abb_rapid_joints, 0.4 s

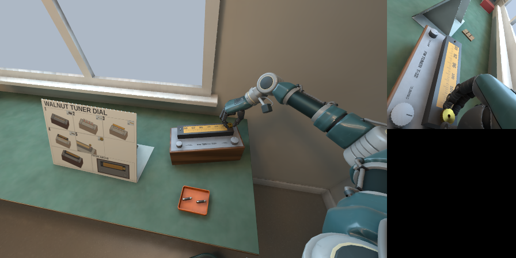R joints 64 66 -65 84 109 -68 -55, 548 -304 955, 0 -1 -100, 42 91 -1, 16, tips 14 32 124, 24 63 125, 7 63 125, -11 42 56, -22 42 51. Torso joints 711. Base. Camera 130 -25 1432, 66 -17 -73, -26 -97 0
MoveAbsJ [64.4,66.0,-64.5,84.4,108.6,-67.8,-55.1], vmax, fine, tool0;
g_MoveTo 15.8;
Set_thumb [14.4,32.1,123.7];
Set_index [24.1,63.1,125.0];
Set_middle [6.6,62.7,124.7];
Set_ring [-10.5,42.1,56.1];
Set_little [-21.9,41.7,50.9];
Set_torso [710.6];
Set_base [0.0,0.0,0.0];

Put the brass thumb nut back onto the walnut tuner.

MoveAbsJ [62.6,74.0,-67.8,103.2,78.2,-50.6,5.7], vmax, fine, tool0;
g_MoveTo 1.0;
Set_thumb [17.8,57.3,113.6];
Set_index [21.3,49.8,120.9];
Set_middle [5.9,50.8,119.8];
Set_ring [-10.7,42.4,55.7];
Set_little [-21.3,40.8,51.8];
Set_base [0.0,-0.1,0.0];
